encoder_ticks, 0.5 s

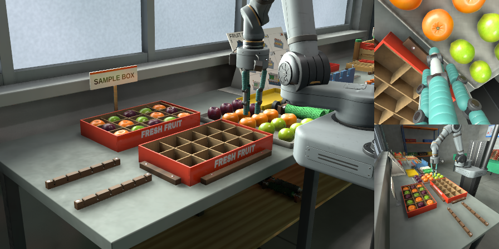R joints -18 44 13 127 -13 48 -38, 452 -67 93, -1 0 -100, 1 -100 0, 30. Torso joints 693. Base. Camera -337 1021 497, 66 -67 -33, -71 -71 1
1838,2546,2190,3494,1900,2592,1614,30,693,0,0,2048

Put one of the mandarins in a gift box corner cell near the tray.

1910,2430,2357,3242,1878,2688,1557,65,693,0,0,2048
